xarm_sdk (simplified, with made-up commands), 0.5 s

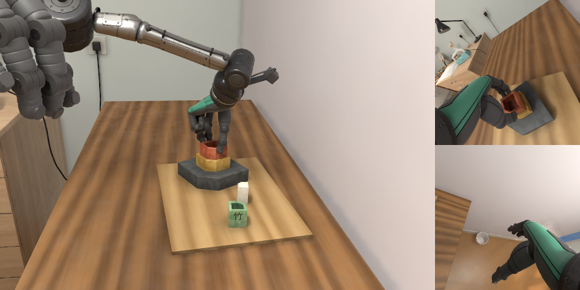R 495 31 1181, 0 0 -100, 100 0 0, 96, tips 15 -12 123, 21 106 124, 4 106 125, -13 107 122, -28 104 102. L 474 613 899, 0 -1 -100, 79 -61 0, 40, tips 15 -19 124, 24 -74 126, 6 -73 125, -10 -43 56, -22 -41 51. Base. Camera 724 -172 1252, -27 88 -40, 95 30 3
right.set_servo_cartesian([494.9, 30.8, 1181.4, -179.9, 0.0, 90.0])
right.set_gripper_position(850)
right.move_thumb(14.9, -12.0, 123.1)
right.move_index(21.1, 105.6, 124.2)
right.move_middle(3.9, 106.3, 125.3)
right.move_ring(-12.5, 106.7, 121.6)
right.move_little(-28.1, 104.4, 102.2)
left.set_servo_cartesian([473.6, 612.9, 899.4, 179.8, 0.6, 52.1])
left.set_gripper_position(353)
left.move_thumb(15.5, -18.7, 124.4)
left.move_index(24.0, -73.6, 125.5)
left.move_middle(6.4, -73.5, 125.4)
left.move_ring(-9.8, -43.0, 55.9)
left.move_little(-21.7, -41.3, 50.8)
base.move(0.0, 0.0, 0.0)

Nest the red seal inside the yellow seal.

right.set_servo_cartesian([496.1, 32.0, 1181.0, -179.9, 0.1, 90.0])
left.set_servo_cartesian([474.0, 612.8, 880.2, 179.8, 0.9, 52.0])
left.set_gripper_position(222)
left.move_thumb(18.4, -50.8, 114.5)
left.move_index(21.6, -56.6, 121.4)
left.move_middle(5.8, -56.6, 119.6)
left.move_ring(-10.0, -43.2, 55.7)
left.move_little(-21.3, -41.3, 50.8)
